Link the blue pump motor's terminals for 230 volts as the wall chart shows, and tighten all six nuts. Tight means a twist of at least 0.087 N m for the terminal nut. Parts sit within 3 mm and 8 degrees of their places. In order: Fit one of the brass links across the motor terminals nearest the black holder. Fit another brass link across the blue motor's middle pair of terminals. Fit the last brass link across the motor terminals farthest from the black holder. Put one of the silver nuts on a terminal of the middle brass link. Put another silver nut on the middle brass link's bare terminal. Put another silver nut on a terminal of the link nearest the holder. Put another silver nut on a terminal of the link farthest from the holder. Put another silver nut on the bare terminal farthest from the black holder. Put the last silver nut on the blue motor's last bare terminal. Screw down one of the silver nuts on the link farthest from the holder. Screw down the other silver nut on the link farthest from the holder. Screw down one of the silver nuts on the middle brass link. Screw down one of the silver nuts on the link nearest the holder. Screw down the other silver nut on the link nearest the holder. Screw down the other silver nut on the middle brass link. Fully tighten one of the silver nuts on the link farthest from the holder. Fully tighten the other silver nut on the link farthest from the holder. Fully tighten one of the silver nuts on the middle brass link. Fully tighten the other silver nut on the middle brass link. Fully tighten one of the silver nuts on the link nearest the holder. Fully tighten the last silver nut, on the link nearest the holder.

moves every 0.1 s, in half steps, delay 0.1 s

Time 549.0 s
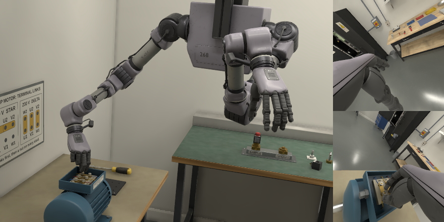C515 R430666631499600499557500418014t515532625i522561625m505561625r489540566l473538559e458588713 L567573512500600500477500597096t515512623i526395624m505394625r484394622l460398603e569585588

R503506499501448498500
R502510501501464498500
R502512501503476499500
R500510500502486501500
R500508500
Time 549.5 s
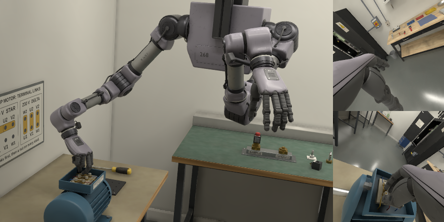C515 R430668630500600500584500445014t515532625i522561625m505561625r489540566l473538559e458594699 L567573512500600500477500597096t515512623i526395624m505394625r484394622l460398603e569585588

R500504500500498500500
hold
hold
R499500502t500501499
Rt500505499i500497500m500497500
Rt500506500i500496500m500495500
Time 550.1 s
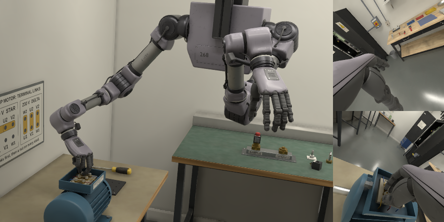C515 R430669630500600500585500447013t515533624i522561625m505561625r489540566l473538559e458594697 L567573512500600500477500597096t515512623i526395624m505394625r484394622l460398603e569585587

R500500500500502500500t500504500i500495500
Rt500503500i500495500m500495500
R500500500500506500500t500500499i500498500m500499500
R500500500500512500500t501507497i500497498m500497498r500500499l500500499
R499500502500520500500t502515495i500494497m500495497r500500497l500500497
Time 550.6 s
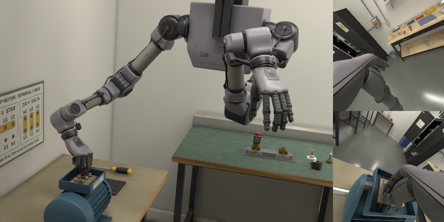C515 R430669630500600500583500444005t515537624i521557626m505556626r489540566l473538559e458594698 L568573512500600500477500597096t515512623i526395624m505394625r484394622l460398603e569585587

R499500502500528500500t501514496
R500500500500536500500t501512496r500500497
R501500498500542500500m500494497r500500497l500500498
R501500498500542500500t503511496l500500498
R501500498500542500500t503512496i499494498r500500497l500500498
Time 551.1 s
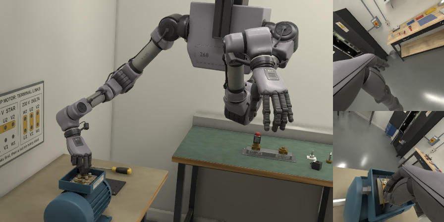C515 R430669631500600500561500421002t514539623i521556625m505556625r489540562l473538556e458592706 L568573512500600500477500597096t515512623i526395624m505394625r484394622l460398603e569585587

R501500498498544499500t504513495m500493496r500501497l500501498
R500502500497542501500t504515494i499493497m500492496l500501498
R500502500499542502500t504517493i499492497m500492496r500501497l500501498
R500502500500544500500r500501498l500501498
R500506500500542500500t501506498i500496499m500499500
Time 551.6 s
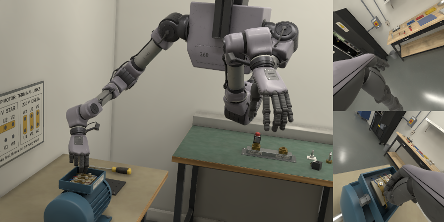C515 R430668630500600500525500403000t516545622i521554624m505551622r488541557l473539553e461590716 L567573512500600500477500597096t515512623i526395624m505394625r484394622l460398603e569585587

R500506500500542500500t501507498m500499500r500501500
R502506501500544500500t501508497i500496498m500498499
R502508501502544501500t502510496i500495498
R502508501502544501500m500497498
R502508501499542502500t502511495i500494498m500496498r500501499
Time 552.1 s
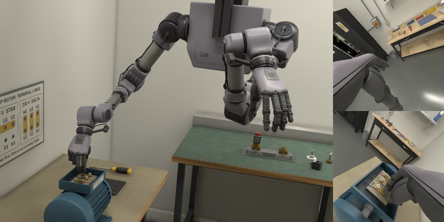C515 R430668630501600500486500401000t515545622i521553624m505551623r488542557l472539552e469592721 L567573512500600500477500597096t515512623i526395624m505394625r484394622l460398603e569585587

R502508501499544502500
R502508501502542501500l500501499
R500508500502544501500
R500508500502544501500
R502508501502544501500
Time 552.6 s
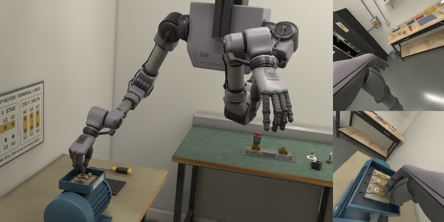C515 R431668630500600499448499415000t514544622i521552624m505551623r488543556l472540551e480598720 L567573512500600500477500597096t515512623i526395624m505394625r484394622l460398603e569585587

R500508500502542501500
R500508500502542501500
R500508500502544501500
R500508500502546501500
R500508500501544498500
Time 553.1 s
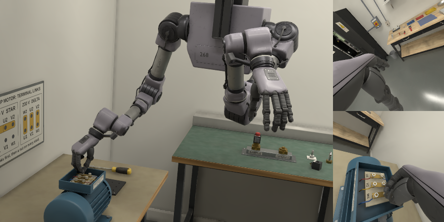C515 R431668630500600499419499442000t514544622i521553624m505551623r488543556l472540551e490604715 L567573512500600500477500597096t515512623i526395624m505394625r484394622l460398603e569585588

R500508500501542498500
R501508498502544501500
R501508498502544501500
R501508498503544499500
R501508498503544499500
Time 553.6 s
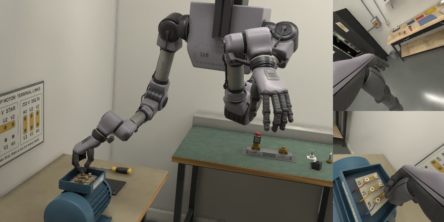C515 R431668630500600499402500478000t514544622i521552623m505551623r488543556l472540551e497609706 L567573512500600500477500597096t515512623i526395624m505394625r484394622l460398603e569585588

R500508500502544501500
R500508500502544501500
R500508500503542499500
R500508500503544499500
R500508500503544499500
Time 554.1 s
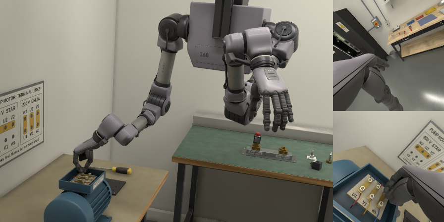C515 R431668630500600499402500518000t513544622i521552623m505551623r488543556l472540551e500612695 L568573512500600500477500597096t515512623i526395624m505394625r484394622l460398603e569585588

R500508500503538499500
R500508500500530500500
R500508500500522500500
R500508500503516499500t502493503i500505502m500503503r501497510l501497509
Rm500500503
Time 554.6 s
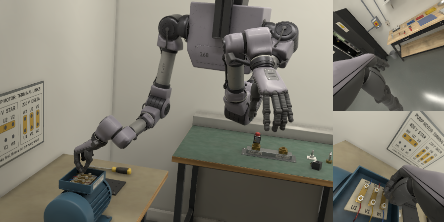C515 R431668630499600499411500545000t513544622i521552624m505551623r488543556l472540551e500613687 L568573512500600500477500597096t515512623i526395624m505394625r484394622l460398603e569585588

R500508500t502491503i500505502m500507502r500499507l500499505
R502510501501502498500t502487502i500505500m500508500r500500503l500500502
R503510499t503486502l500500501
Rt503485503
Rt502489502
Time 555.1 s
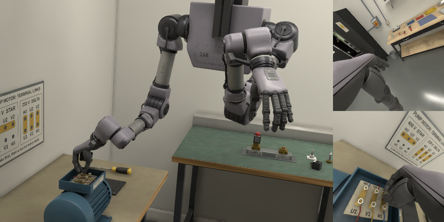C515 R430669630500600499412500548013t515533624i522560625m505560625r489540566l473538559e499613685 L567573512500600500477500597096t515512623i526395624m505394625r484394622l460398603e569585587

Rt499500500
R500498500t499504499
R502496501
R500494500
R500492500t500502500
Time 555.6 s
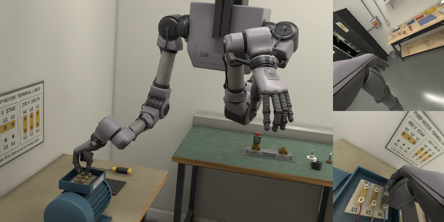C515 R430669630500600500412500548014t515531624i522560625m505561625r489540566l473538559e499613685 L568573512500600500477500597096t515512623i526395624m505394625r484394622l460398603e569585587

R499488502
R495486515
R492488529
R490494534
R491498531
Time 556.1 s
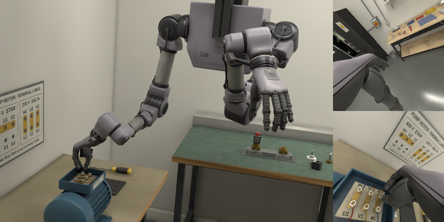C515 R429666634500600500412500548013t515533624i522560625m505561625r489540566l473538559e498612689 L567573512500600500477500597096t515512623i526395624m505394625r484394622l460398603e569585587

R494500517
R498500506
hold
hold
R503502492500494500500
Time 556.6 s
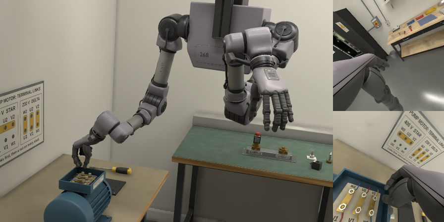C515 R428665637500600500412500548013t515533624i522560625m505561625r489540566l473538559e496612693 L568573512500600500477500597096t515512623i526395624m505394625r484394622l460398603e569585587

R505502485500486500500
R509502476500476500500
R510500472500466500500
R509500476500462500500
R506502483500460500500
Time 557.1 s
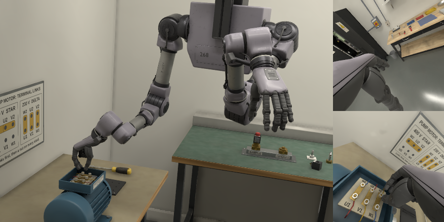C515 R430666631500600500404500528013t515533624i522560625m505561625r489540566l473538559e499612693 L568573512500600500477500597096t515512623i526395624m505394625r484394622l460398603e569585587

R503502491500454500500
R503500499500448500500
R501500503497444501500
R500502500498444499500
R500506500498450499500
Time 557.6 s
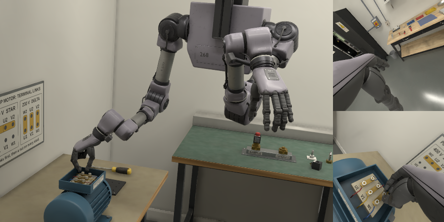C515 R431666630500600500402500482013t515533624i522560625m505561625r489540566l473538559e498610703 L567573512500600500477500597096t515512623i526395624m505394625r484394622l460398603e569585587

R498508499498460499500
R499512502500470500500
R500512500500480500500t500502500i500499500m500499500
R500510500500490500500t500505500i500496500m500495500
R500508500
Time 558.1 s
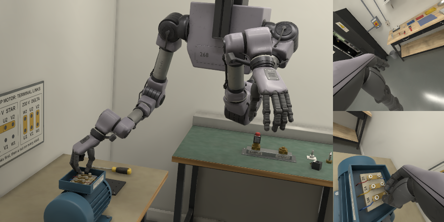C515 R431669630500600500411500454011t516534624i522560625m505560625r489540566l473538559e494607710 L568573512500600500477500597096t515512623i526395624m505394625r484394622l460398603e569585587

Rt500505500i500496500m500495500
Rt499500500i500501500m500495500
Ri500501500m500495500
R500500500500502500500t500506498i500497499m500499499
Rt501516495i499492498m500496497r500500497l500500498
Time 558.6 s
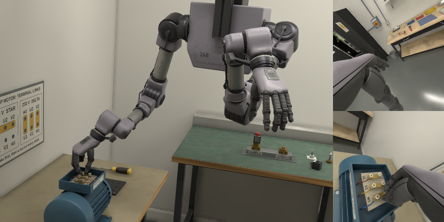C515 R431669630500600500412500453005t515535625i521558625m505553626r489540566l473538559e494607710 L567573512500600500477500597096t515512623i526395624m505394625r484394622l460398603e569585587

R500500500500502500500t502517495m500496497
R500500500500504500500t502517494i499492497m500494497r500500497l500500497
R498500499500504500500t503519493i499490496m500493496r500500497
R498500499500506500500t503521491i499489495m500491495r500500497l500500498
R498500499500510500500t503518492i499491496m500493496r500500497l500500498
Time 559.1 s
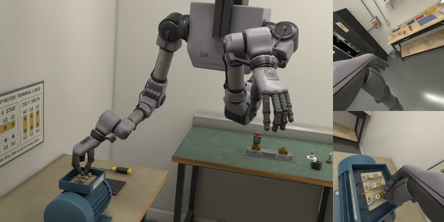C515 R431669630500600500410500456001t514539624i521556625m505553624r489540562l473538556e495607710 L568573512500600500477500597096t515512623i526395624m505394625r484394622l460398603e569585587

R498500499499516502500t503521491i499490496m500492496r500500497l500500498
R496500501499518502500t504523490i499489496m500491495l500500498
R496500501500518500500t504524490i499488496m500490495r500501497l500501498
R496502501500518500500l500501498
R496502501500518500500t505524490l500501498
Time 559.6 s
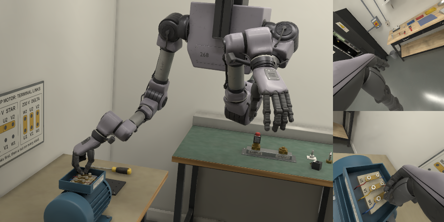C515 R431669630500600500405500470000t513539624i521555625m505552624r488541558l473538553e496609707 L568573512500600500477500597096t515512623i526395624m505394625r484394622l460398603e569585587

R495502502500518500500t506525489i499489495m500491495r500501499
R497502503500518500500
R497502503502518501500r500501499l500501499
R497502503502520501500
R497502503500518500500i499487495m500495498l500501499
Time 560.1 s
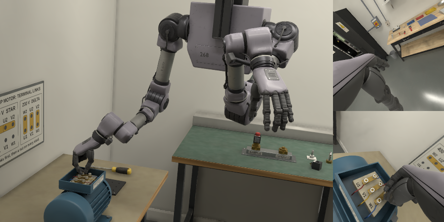C515 R431669630500600500401500486000t513539624i521556625m505547621r488542556l472539551e498610703 L568573512500600500477500597096t515512623i526395624m505394625r484394622l460398603e569585587

R495502502500518500500t507525489i499486494m500502501r500501500
R495502502502518501500
R496502501502518501500m500498498
R496502501500518500500
R495502502500518500500
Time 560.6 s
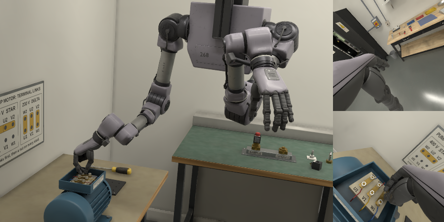C515 R431669630500600500400500503000t513539624i521556625m505547621r488543556l472540551e500611699 L568573512500600500477500597096t515512623i526395624m505394625r484394622l460398603e569585587

R497502503502518501500
R497502501502518501500
R496502501500518500500
R495502502500518500500
R497502503502520501500
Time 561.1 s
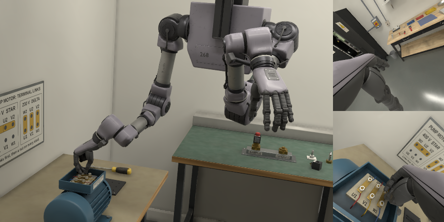C515 R431669630501600500402501519000t512539624i521556625m505547621r488543556l472540551e500612694 L568573512500600500477500597096t515512623i526395624m505394625r484394622l460398603e569585587

R497502501502520501500t510525490
R497502501500518500500
R497502503500518500500
R495502502500520500500
R495502502502518501500
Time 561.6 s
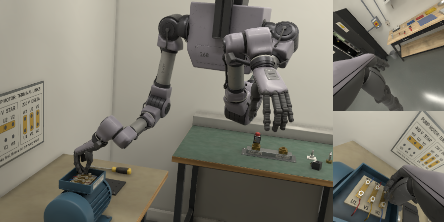C515 R431669630501600500407501536000t512539624i521556625m505547621r488543556l472540551e500613690 L568573512500600500477500597096t515512623i526395624m505394625r484394622l460398603e569585587

R497502503502518501500
R497502503500514500500
R497502503500508500500
R495502502502506501500
Rt508519492i499489496m500498499
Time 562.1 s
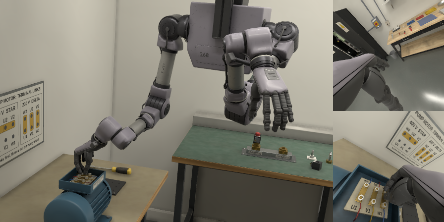C515 R431669630501600500411501546000t513539624i521556625m505547621r488543556l472540551e499613686 L568573512500600500477500597096t515512623i526395624m505394625r484394622l460398603e569585587

R496502501t503507498i500496499m500499500
R496500499t499500500i500501500m500501500
R497500497
R497500497t500500499i500501500m500502500
R496498499i500501500m500502501
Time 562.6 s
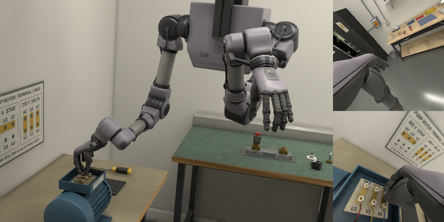C515 R431669630500600500412500548001t512537625i521558625m505547620r488543556l472540551e499613685 L567573512500600500477500597096t515512623i526395624m505394625r484394622l460398603e569585587

R498494499t501498500i500503500m500505501
R498490499t501497500i500504500m500507501
R497486501t501497500i500502500m500506501
R495486513m500506502r500499503l500499503
R492490527t501499500m500505503r500498506l501498505
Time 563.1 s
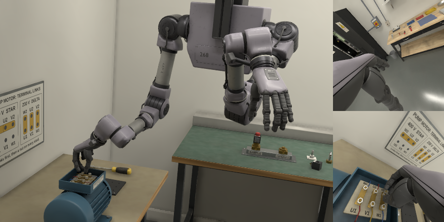C515 R430667630500600500412500547009t513533624i522561625m505554622r488543556l472540551e499613685 L567573512500600500477500597096t515512623i526395624m505394625r484394622l460398603e569585587

R490496534t501500500m500505503r500497507l501498506
R491498531t501500500r500498506l500499505
R493498519t501500500m500502501r500499504l500500504
R498500506r500500503
Rm500501500
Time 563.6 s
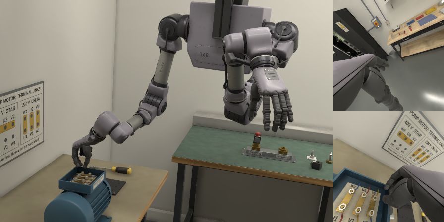C515 R428665637500600500412500547012t514533624i522561625m505560625r489540565l473538558e496612693 L568573512500600500477500597096t515512623i526395624m505394625r484394622l460398603e569585587

hold
R501500498
R503500492500494500500
R505500485500486500500
R508500477500476500500
R510502474500466500500
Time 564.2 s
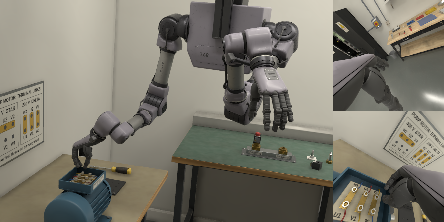C515 R429666635500600500410500543013t515533624i522561625m505560625r489540566l473538559e497612692 L567573512500600500477500597096t515512623i526395624m505394625r484394622l460398603e569585587

R509502476500462500500
R509500482498460499500
R503500491497454501500
R501502498499448502500
R499506502500452500500
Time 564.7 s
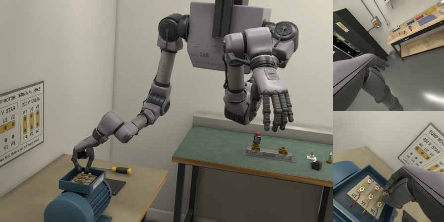C515 R431666630500600500400500508013t515533624i522561625m505560625r489540566l473538559e500611697 L568573512500600500477500597096t515512623i526395624m505394625r484394622l460398603e569585587

R500510500498458499500
R500512500498470499500
R500512500500482500500t500501500i500499500m500499500
R500510500500490500500t500505500i500495500m500496500
R500508500
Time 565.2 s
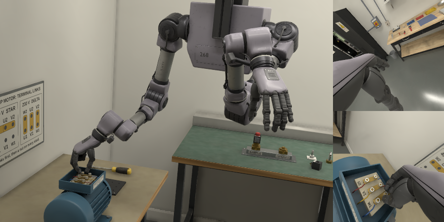C515 R431668630500600500403500474013t515533624i522560625m505560625r489540566l473538559e497609705 L568573512500600500477500597096t515512623i526395624m505394625r484394622l460398603e569585587

Rt500504500i500495500m500496500
Rt500499500i500499500m500496500
Rm500496500
Rm500495500
R500500500500502500500t501506499i500496499m500499499
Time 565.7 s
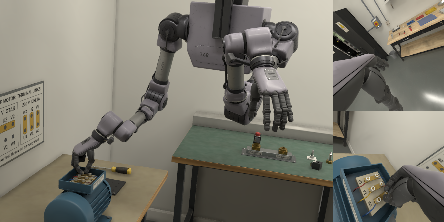C515 R431669630500600500404500473005t514535624i521557626m505554625r489540566l473538559e497609706 L567573512500600500477500597096t515512623i526395624m505394625r484394622l460398603e569585587

Rt502516495i499491497m500496497r500500498l500500498
R502500501500504500500t502520493i499490496m500494496r500500497
R500500500500504500500t502518493l500500497
R498500499500508500500i499490497m500493497r500500497
R497500501500510500500i499490497r500500497l500500498
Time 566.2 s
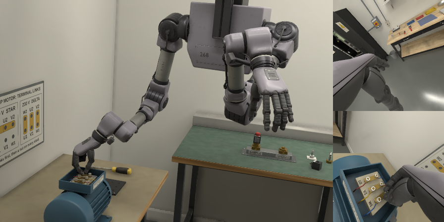C515 R431669630500600500403500476001t514538624i521555625m505553624r489540563l473538556e498609705 L568573512500600500477500597096t515512623i526395624m505394625r484394622l460398603e569585587

R497502501500514500500t503519493i499489496m500492496l500500498
R497502503500516500500t503521491i499488494m500491495r500500497l500500498
R497502503500518500500t504524490i499487495m500490495l500501498
R497502503500518500500i499488495r500501497l500501498
R497502503502518501500m500491495l500501498
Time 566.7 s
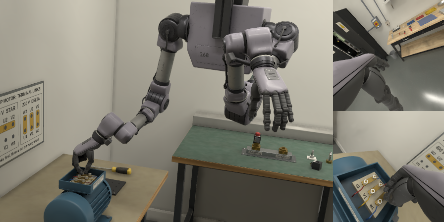C515 R431669630500600499401500489000t513538624i521554625m505552624r489540559l473538553e499610702 L568573512500600500477500597096t515512623i526395624m505394625r484394622l460398603e569585587

R498502506502518501500r500501498l500501498
R498502506500520500500
R498502506500520500500
R498502506502518501500t506525489r500501499l500501499
R498502506502518501500
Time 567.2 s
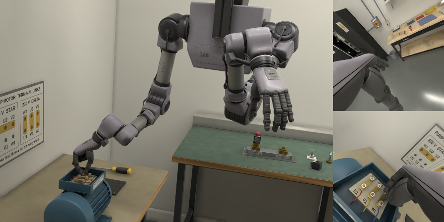C515 R430669629500600499400500506000t513538624i521553625m505553625r488542557l472540551e500611697 L568572512500600500477500597096t515512623i526395624m505394625r484394622l460398603e569585587

R498502506502518501500
R498502506500518500500
R498502506501518498500
R498502506503520499500
R500504506502520501500
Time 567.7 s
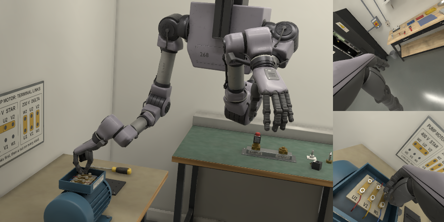C515 R430669629500600499403500523000t512538624i521553625m505553625r488542556l472540550e500612693 L568572512500600500477500597096t515512623i526395624m505394625r484394622l460398603e569585587

R500504506502518501500
R501506504501518498500t508522491i499490496r500501500
R501510503501518498500t504517493
R501510503500518500500t505518492
R501510503502518501500
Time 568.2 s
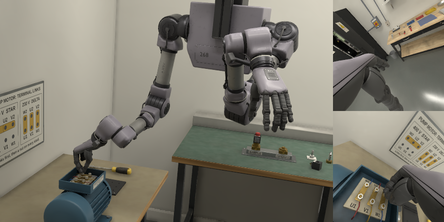C515 R430668630500600500408500539000t513543622i521550624m505549623r488543556l472540550e500613688 L567573512500600500477500597096t515512623i526395624m505394625r484394622l460398603e569585588

R501510503503514499500
R501510503501508498500i499492496
R501510504500504500500
R501510503
R502510501t504512495i500497498m500498498r500499502l500499502
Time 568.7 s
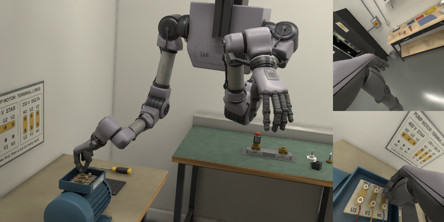C515 R430668630500600500412500547000t513543622i521550624m505550623r488543556l472540550e499613686 L567573512500600500477500597096t515512623i526395624m505394625r484394622l460398603e569585588

R501508498t503500500i500505501m500505501r500497506l501497505
Rt502491502i501510502m500510502r500499507l500499506
R501506498t502488503i501511502m500510503r500497507l500499507
R501504498t503487503i501509501m500507502r500499505
R503500499t503487503i500503500l500499503
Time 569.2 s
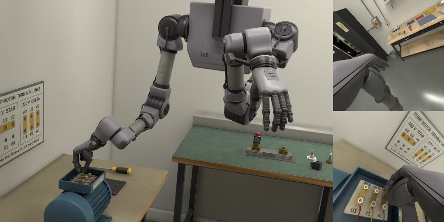C515 R430668630499600500412499547005t514540622i522560625m505560625r489540564l473538558e499613685 L567573512500600500477500597096t515512623i526395624m505394625r484394622l460398603e569585587

R502496501t502490502
R499488502t500499500i500499500
R495486513t499503500i500499500
R492488527t499504499
R490494534
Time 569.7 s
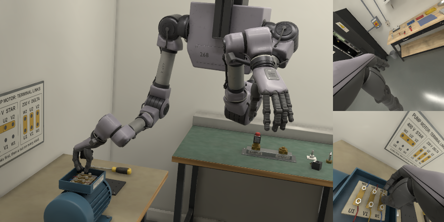C515 R430666631500600500412500547016t516531625i522561625m505561626r489540566l473538560e499613686 L568572512500600500477500597096t515512623i526395624m505394625r484394622l460398603e569585587

R489498530
R493500519t499501500
hold
hold
hold
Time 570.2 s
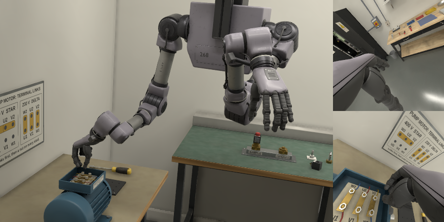C515 R428666637500600500412500547013t515533624i522561625m505561626r489540566l473538560e496612693 L568573512500600500477500597096t515512623i526395624m505394625r484394622l460398603e569585587

R506500496500496500500
R512500490500488500500
R522502480500476500500
R529502474500466500500
R532500471500462500500
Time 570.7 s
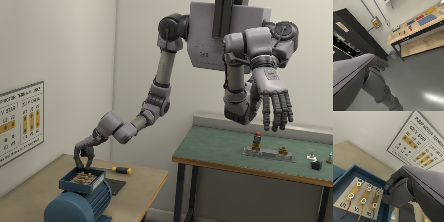C515 R432666634500600500406500535013t515533624i522561625m505561626r489540566l473538560e499612693 L567573512500600500477500597096t515512623i526395624m505394625r484394622l460398603e569585587

R531500473500462500500
R525500479500462500500
R516502487498460499500
R508500495498446499500
R504500501500430500500
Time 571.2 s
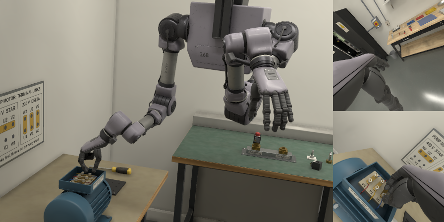C515 R438666628500600500400500498013t515533624i522561625m505561626r489540566l473538560e507612697 L568573512500600500477500597096t515512623i526395624m505394625r484394622l460398603e569585587

R501500504500414500500
R499500504499400497500
R497498503499394497500
R497498501498396499500
R497500501498394499500
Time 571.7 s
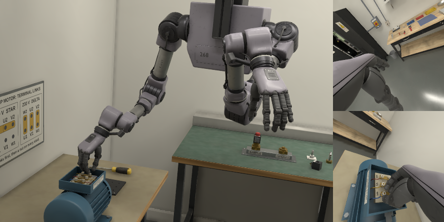C515 R438666629500600501437501423013t515533624i522561625m505561626r489540566l473538560e494605716 L567573512500600500477500597096t515512623i526395624m505394625r484394622l460398603e569585587

R497500501499394497500
R496498501499394497500
R496498499499398497500
R498498499499408497500
R499498497499418497500
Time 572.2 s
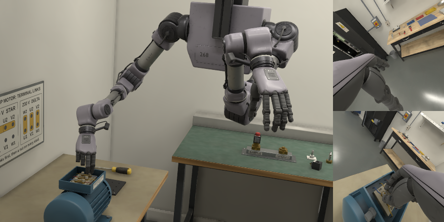C515 R437666629499600500527500404013t515533624i522561625m505561626r489540566l473538560e467592720 L567573512500600500477500597096t515512623i526395624m505394625r484394622l460398603e569585587

R501504498501436498500
R501508498501454498500
R502510501501470498500
R500510500501480498500
R500510500503490499500
